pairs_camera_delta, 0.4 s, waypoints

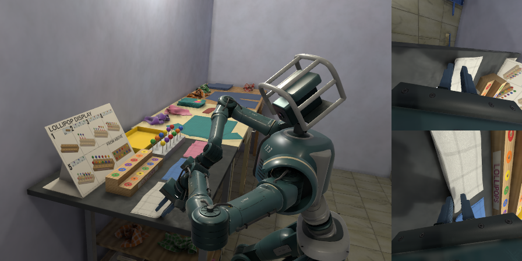R -59 225 1275, -60 68 42, -74 -67 3, 18. L -120 284 1093, -60 68 42, -75 -66 2, 18. Base. Camera 659, 7 -94 -33

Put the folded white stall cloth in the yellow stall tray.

R: position x=+18 y=-3 z=-8 | L: position x=+18 y=-3 z=-7 rotation rx=+0.0 ry=-0.1 rz=+0.1 | base forward=+0 left=+0 turn_left=+0.0
